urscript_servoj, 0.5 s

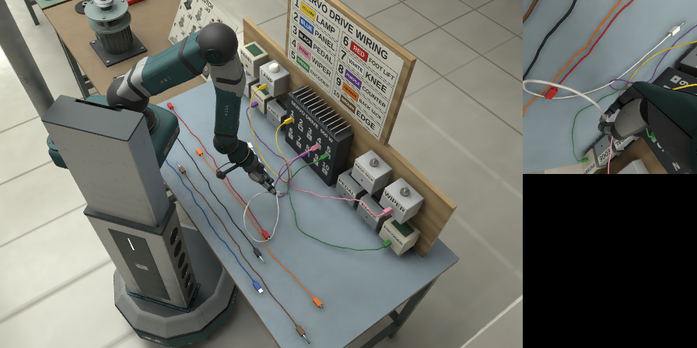R joints 81 46 140 -46 -122, 88 -421 925, -39 -82 -41, 68 5 -73, 4, tips 16 34 124, 16 61 125, 6 45 63. Torso joints 766. Base. Camera -734 -624 2158, 57 17 -80, 29 -96 0
servoj([1.4167, 0.7992, 2.4521, -0.8015, -2.1275])
rq_move(245)
set_thumb([0.016, 0.034, 0.124])
set_index([0.016, 0.061, 0.125])
set_middle([0.006, 0.045, 0.063])
set_torso([0.766])
set_base([0.000, 0.000, 0.0000])

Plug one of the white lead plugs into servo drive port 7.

servoj([1.1262, 0.9426, 2.5447, -1.0418, -2.3611])
rq_move(255)
set_thumb([0.017, 0.048, 0.120])
set_index([0.018, 0.046, 0.120])
set_base([0.000, 0.000, 0.0003])
